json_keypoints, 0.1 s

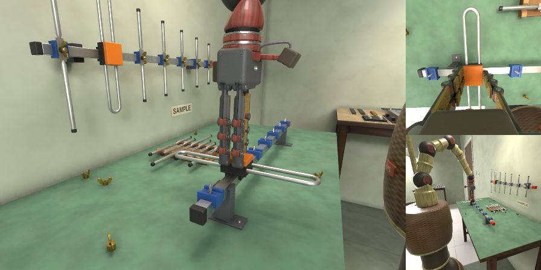R 528 280 110, 1 0 -100, -10 -99 -1, 43. Base. Camera 428 669 246, 39 -88 -26, -92 -40 0
{"arm": {"points": [527.3, 279.9, 230.4, 531.2, 311.6, 110.5, 524.8, 249.3, 110.2]}, "base": [0.0, 0.0, 0.000]}

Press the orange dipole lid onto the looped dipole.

{"arm": {"points": [527.7, 280.4, 229.4, 532.1, 317.6, 109.6, 524.6, 244.2, 109.3]}, "base": [0.2, 0.2, 0.000]}
